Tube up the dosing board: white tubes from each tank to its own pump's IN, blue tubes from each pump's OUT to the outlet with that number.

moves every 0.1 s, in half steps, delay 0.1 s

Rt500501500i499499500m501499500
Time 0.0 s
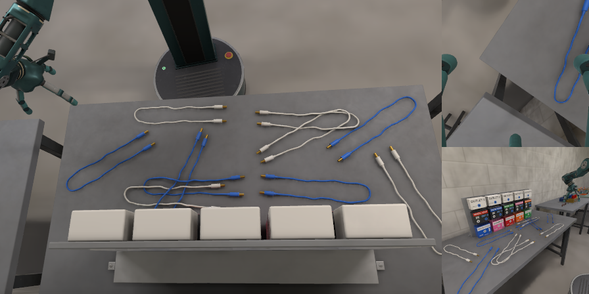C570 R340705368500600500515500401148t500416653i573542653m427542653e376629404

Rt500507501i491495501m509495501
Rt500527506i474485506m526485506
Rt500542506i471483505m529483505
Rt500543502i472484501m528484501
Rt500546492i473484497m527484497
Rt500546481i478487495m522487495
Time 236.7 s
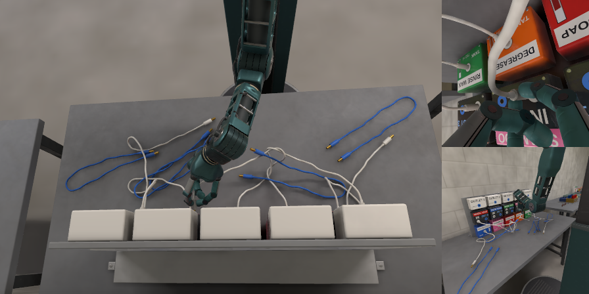C570 R452720285462564434543449425021t500529606i512507652m489506652e498688372

R500498490
R500500490
R500500490
hold
hold
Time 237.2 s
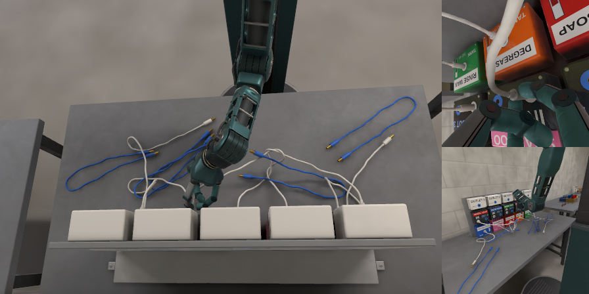C570 R452720283461564434543449425020t500529607i512507652m489506652e498687370

hold
R499500494
R499500486
R501500482
R499500484
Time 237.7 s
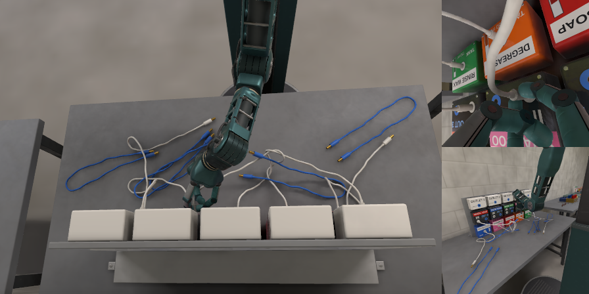C570 R452720281462564434543449425021t500529606i512507652m489506652e498687369

R500500488
hold
hold
hold
Ri496498496m502499497
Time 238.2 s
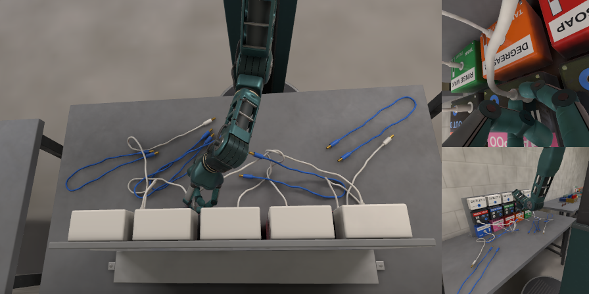C570 R452720281461565434542449425020t500529607i512507652m489506652e498686368

Ri512507499m488507498
Ri512507498
Ri512507498m487507499
Ri505503501m494503502
Ri499499502m499501504
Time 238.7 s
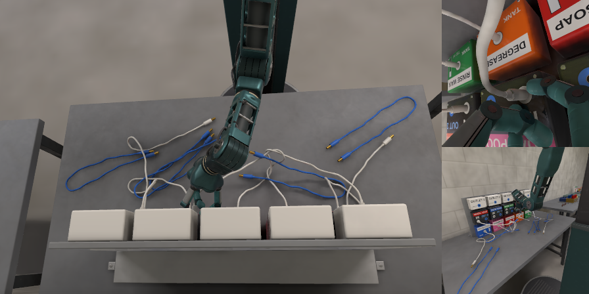C570 R452720279462565434543449425036t500529606i523513650m479512649e498686367

Ri496498502m504498504
Ri496498501m506496503
Rm505497503
Rm501500500
Rm497502498
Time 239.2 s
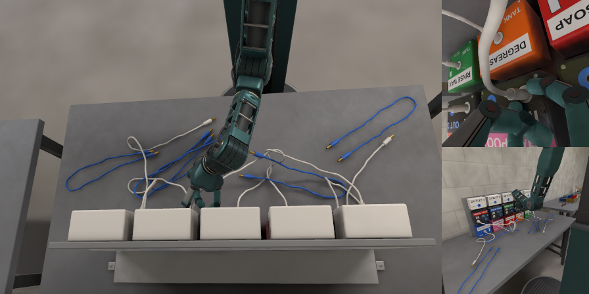C570 R452720279462564434543449425032t500529606i521512652m483510654e498686367

R500500500m492505497
R500500502m496502498
R498502513m499501500
R498506523
R498506531m501499501
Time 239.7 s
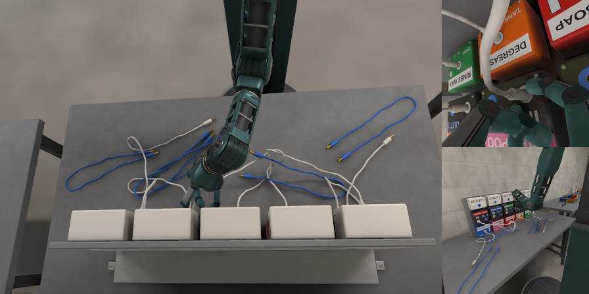C570 R452721281462564434543449425035t500529607i521512652m478512652e498687369

R498504531
R497502519
R499502506
hold
hold
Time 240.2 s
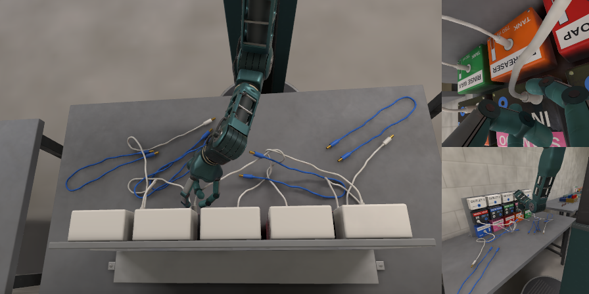C570 R452721286462564434543449425035t500529606i521512652m479512652e498688373

Ri492495500m508495500
Ri479488490m522488490
Ri476486486m524486486
Ri479488484m521488484
R500500500i482489485m521488482
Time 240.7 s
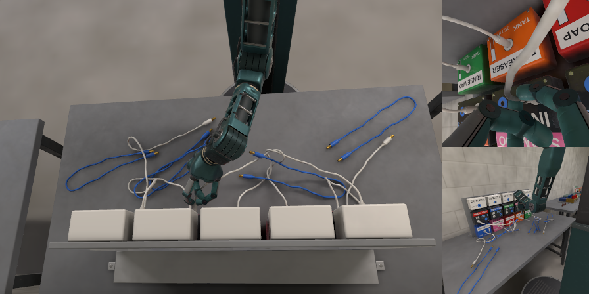C570 R452721286462564434543449425016t500529606i509505648m492505648e498688373

Rm521488482
hold
Rm521488483
hold
hold
R500500492
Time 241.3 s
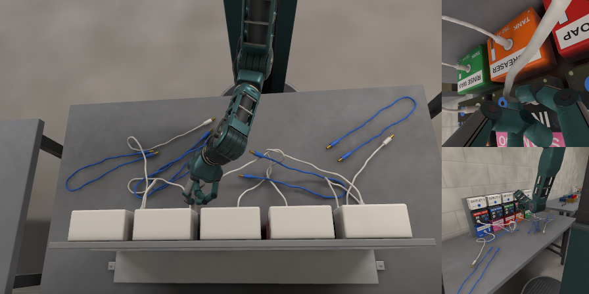C570 R452721286461564434543449425016t500529606i508505647m492505647e498688373

R501500482
R501500473
R503498471
R503498463
R504498457i479488482
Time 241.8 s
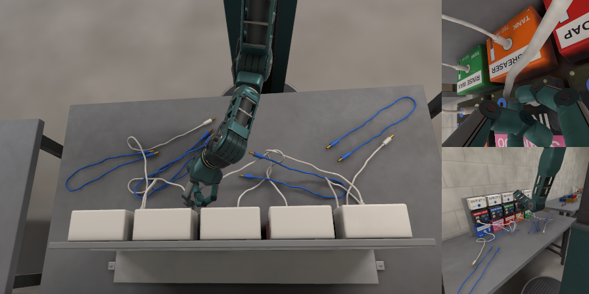C570 R451722284461565435542449424015t500529607i508505646m492504646e498687370

R504498456
hold
R504496458
hold
R505496460
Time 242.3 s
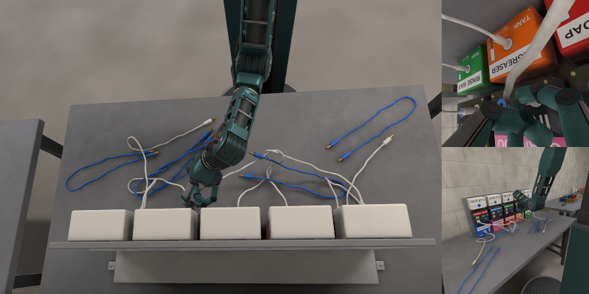C570 R451722284460565436541450424015t500529606i508505645m493504645e498687369

R505496471
R507496482
R507496493
R506496501
R505496505
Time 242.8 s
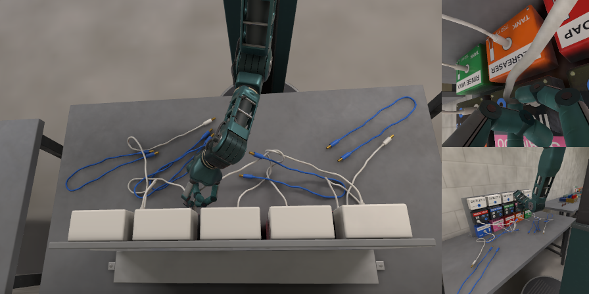C570 R451722284461565434542449425015t500529607i508505645m492504645e498687371

R505496507
hold
R503496506
hold
Rm521488484
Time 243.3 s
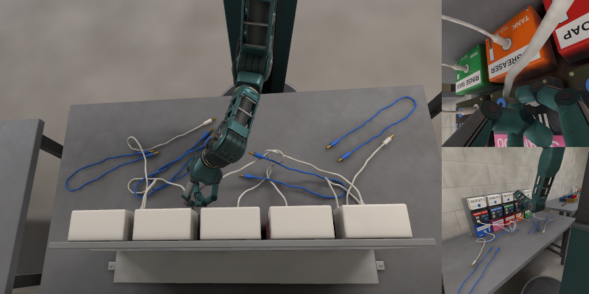C570 R452722284462564434543449425015t500529606i508505646m492505646e498688372

Ri497498502m504497496
Ri512507507m489506498
Ri512507506m489507498
Rm485509501
Rm492505506
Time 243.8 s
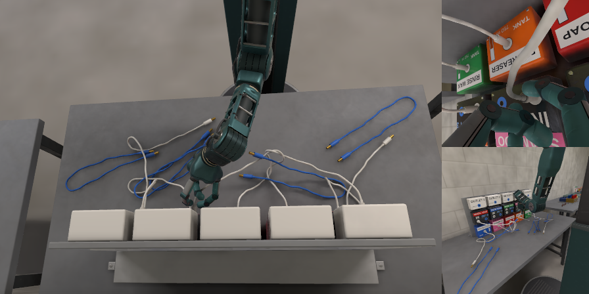C570 R452721285462564434543449425029t500529607i518510652m483510644e498688372

R500502498m498501506
Rm502499505
hold
hold
hold
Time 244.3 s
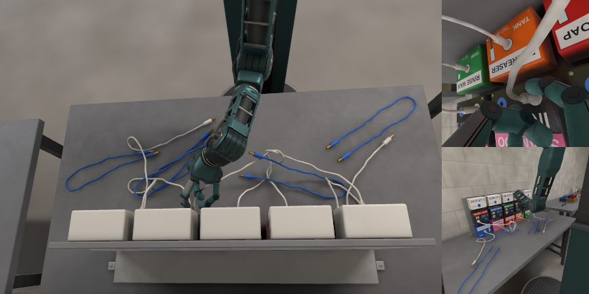C570 R452722285462564434543449425035t500529606i520512653m479512652e498688372

R510486512
R521474525500500498500
R540462537493508493500
R557458544484518489500
R571466542475528484500
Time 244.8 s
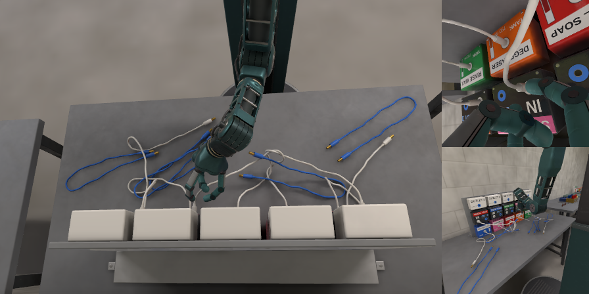C570 R457716290461563433538445426035t500529606i520512653m479512652e500689376

R574482537470536479500
R568498528471540477500
R563508521475540476500
R558514514479540475500
R555518512481542475500
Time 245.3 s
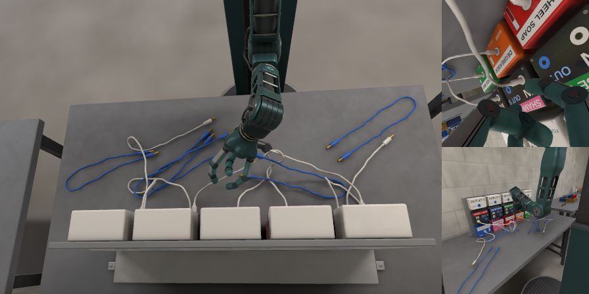C570 R475713298450555434503424435034t500529607i520512653m479512652e505692386

R553520510483542475500
R551520509483544477500
R548522507487546476500
R548524507489548476500
R550524507492550477500
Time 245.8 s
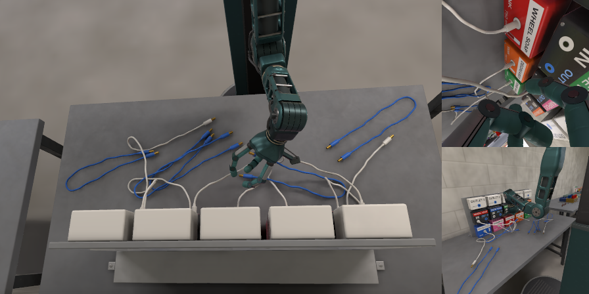C570 R489719301437560450460420455035t500529606i520512653m479512652e508691384

R550524507494552479500
R548524507498554478500
R546524508500554478500
R544522506500552480500
R540522507503550481500
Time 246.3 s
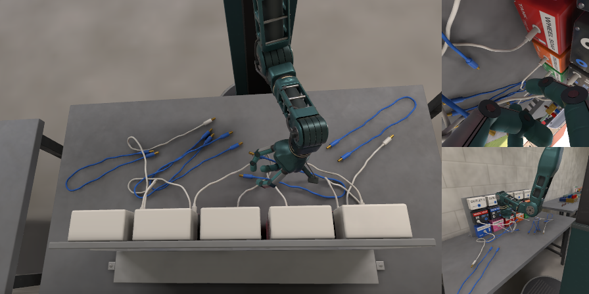C570 R502726304432571480431429483035t500529606i520512653m479512652e512689374

R534518506503544485500
R529514505504540487500
R525510505504532491500
R519508505503524493500
R511504502501512496500
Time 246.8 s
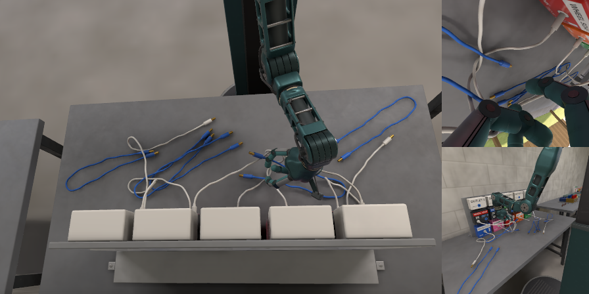C570 R509729306436577503423436504034t500529607i520512653m479512652e514686368

hold
R500500500
hold
R502498500500498500500
R510490498495486497500
R522478498491470494500
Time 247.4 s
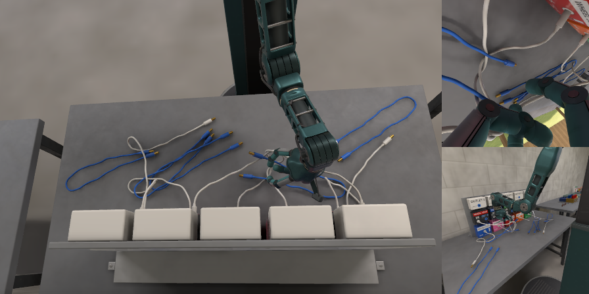C570 R510729306438579503422438504034t500529607i520512653m479512652e515686367

R536468499486452492500
R545462500484440493500
R549462501483434495500
R549464503481430497500
R550472505482430501500
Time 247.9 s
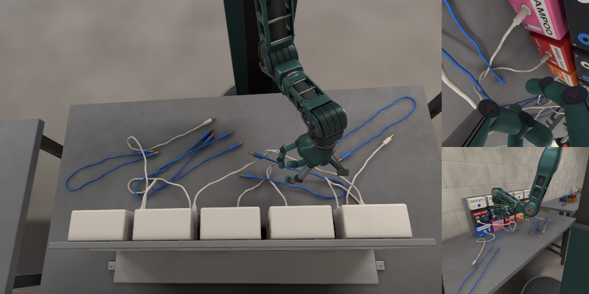C570 R521721305450580466423441476035t500529606i520512653m479512652e515689376

R550476505482430503500
R552480506485428507500
R552484508485428509500
R553488512488428510500
R556490514488428512500
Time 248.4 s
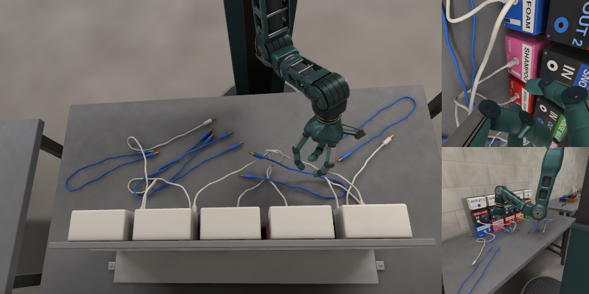C570 R536715306484570430457431441035t500529606i520512653m479512652e512692389

R556494514488428514500
R556498514490428514500
R556500516490428514500
R558502518493428516500
R561506519493428516500
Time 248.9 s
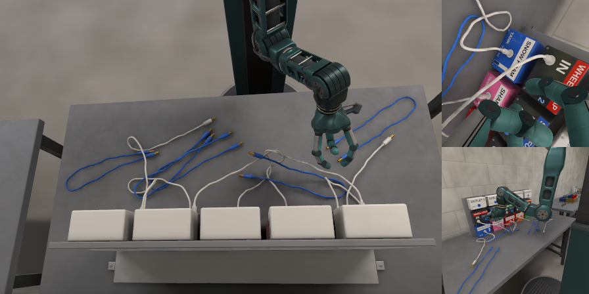C570 R552714310523563426508423436034t500529607i520512653m479512652e510692392

R561508519493428516500
R561510521493428516500
R561510521495428517500
R561514523497426517500
R561516523499426516500
